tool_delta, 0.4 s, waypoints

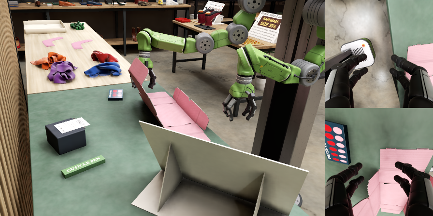R -84 570 1453, -4 97 -26, 94 12 33, 75, tips 18 -46 147, 18 45 147, -18 45 147, -18 -45 147. L 332 533 1060, 1 100 2, -98 2 -17, 55, tips 18 35 146, 18 -36 147, -18 -35 147, -18 35 146. Base. Camera 637, 2 43 90, 100 -4 0

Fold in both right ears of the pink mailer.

R500498503500500500501t500500500i500500500m500500500 L452554494500500495499t500501500i500500500m500500500r500501500 B500500500
